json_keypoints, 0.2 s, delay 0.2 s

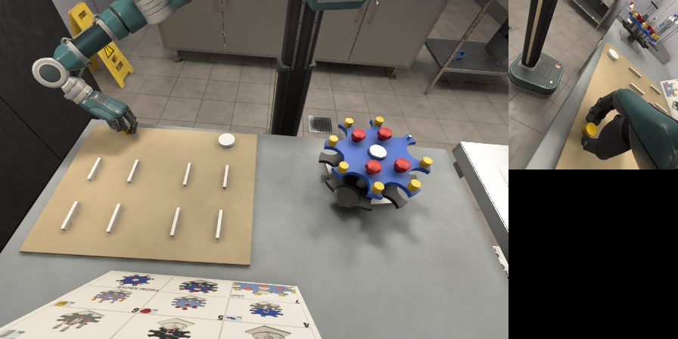R 173 -641 31, 1 2 -100, 28 96 2, 23, tips 15 28 125, 23 65 126, 7 67 125, -10 40 66, -21 39 60. Base. Camera 808 -357 611, -58 13 -81, 17 98 4
{"arm": {"points": [172.1, -642.5, 150.5, 167.2, -661.5, 30.1, 179.5, -619.8, 30.9], "thumb": [15.3, 27.5, 124.6], "index": [23.5, 65.2, 125.6], "middle": [6.6, 66.7, 125.1], "ring": [-9.7, 39.9, 66.0], "little": [-21.4, 38.7, 59.8]}, "base": [0.0, 0.0, 0.000]}

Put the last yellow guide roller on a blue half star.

{"arm": {"points": [172.0, -642.4, 150.7, 170.2, -650.8, 30.5, 176.1, -630.6, 30.8], "thumb": [15.4, 33.6, 124.6], "index": [23.5, 57.5, 125.7], "middle": [6.6, 60.2, 125.2], "ring": [-9.8, 39.9, 65.7], "little": [-21.2, 38.6, 59.8]}}
